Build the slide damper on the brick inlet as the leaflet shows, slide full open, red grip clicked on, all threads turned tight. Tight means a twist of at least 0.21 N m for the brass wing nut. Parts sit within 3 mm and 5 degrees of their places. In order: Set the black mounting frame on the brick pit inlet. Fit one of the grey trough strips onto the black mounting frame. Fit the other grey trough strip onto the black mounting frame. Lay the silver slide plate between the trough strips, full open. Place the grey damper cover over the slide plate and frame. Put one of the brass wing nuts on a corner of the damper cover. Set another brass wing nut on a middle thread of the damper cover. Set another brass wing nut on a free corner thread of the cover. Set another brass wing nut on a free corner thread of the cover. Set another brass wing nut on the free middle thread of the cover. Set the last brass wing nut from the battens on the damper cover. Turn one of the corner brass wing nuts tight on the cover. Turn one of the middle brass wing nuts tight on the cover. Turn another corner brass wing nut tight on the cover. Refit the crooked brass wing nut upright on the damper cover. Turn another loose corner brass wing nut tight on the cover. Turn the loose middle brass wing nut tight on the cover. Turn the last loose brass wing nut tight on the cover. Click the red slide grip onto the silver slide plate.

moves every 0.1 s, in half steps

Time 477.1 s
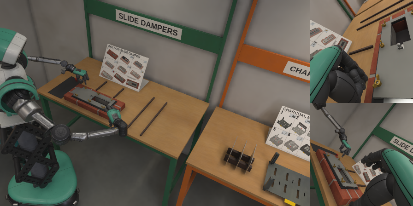C541 R447792542470577557465436568096t515492624i521602625m504603625r487603621l473598605e395762476 L382826672531594489405532507000t521456580i518452625m506456575r490460566l478461559e264769667

L508498496498538499500
L510498497499538497500
L509500499501538498500
L509500499500538500500
L507500498500538500500
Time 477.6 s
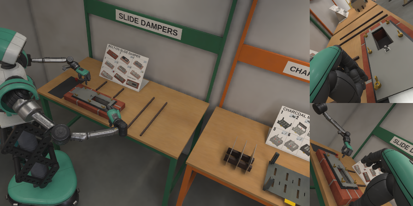C541 R447792542470577557465436568096t515492624i521602625m504603625r487603621l473598605e395762476 L384826671525594477415533541000t521456580i518452625m506456575r490460566l478461559e275776666

L507500498500536500500
L508500501500536500500
L508500501499538502500
L506498500500536500500
L507502498500532500500
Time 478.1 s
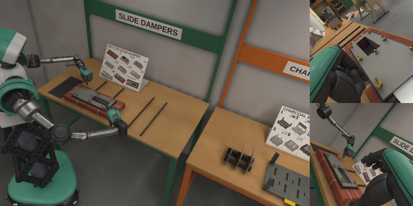C541 R447792542470577557465436568096t515492624i521602625m504603625r487603621l473598605e395762476 L386826671517594470434533567000t521456580i518452625m506456575r490460566l478461559e291777665

L505510498500528500500
L503522499500518500500
L500534500
L498530495
L495518490
